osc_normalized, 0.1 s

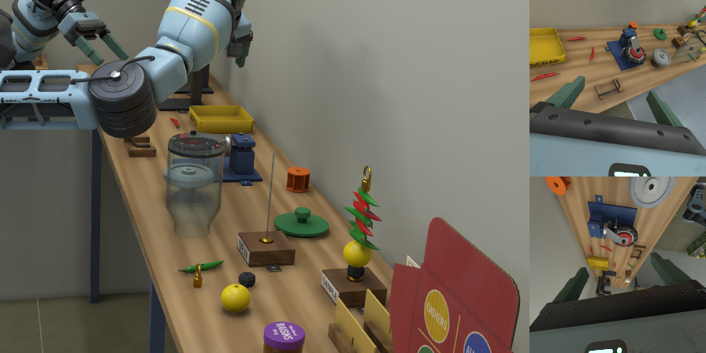R 596 -108 255, 7 54 -84, -94 -26 -24, 110. L 435 217 202, 61 -50 -61, -57 -81 10, 110. Base. Camera 189 -1761 643, 29 90 -33, 96 -28 8

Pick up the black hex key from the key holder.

[0.000, 0.072, -0.010, -0.052, 0.065, -0.055, -1.00, 0.000, 0.000, 0.000, 0.000, 0.000, 0.000, -1.00, 0.000, 0.000, 0.000]
